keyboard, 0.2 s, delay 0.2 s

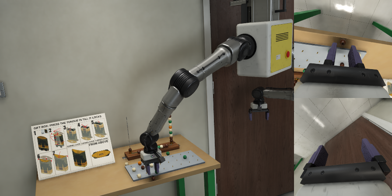R 692 653 1823, 0 100 0, -99 0 14, 94. L -35 689 1293, 0 100 0, -95 0 -32, 34. Base. Camera 1503, -2 24 97, 100 9 0

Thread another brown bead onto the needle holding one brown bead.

L> f16
